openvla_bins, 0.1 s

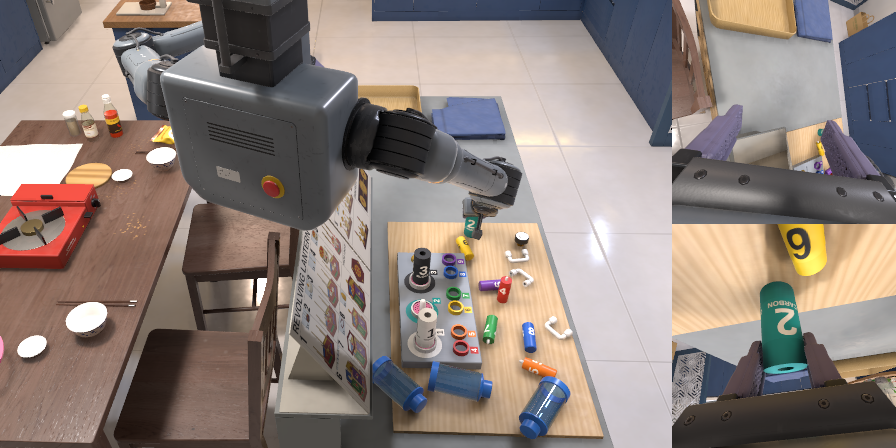R 425 -33 1880, 5 17 98, -100 -1 5, 46. L -74 -423 1796, 56 34 76, 82 -12 -56, 94. Base. Camera 1304, -2 -76 -65

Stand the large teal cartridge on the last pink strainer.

128 128 128 128 128 128 108 128 128 128 128 128 128 255 128 128 128
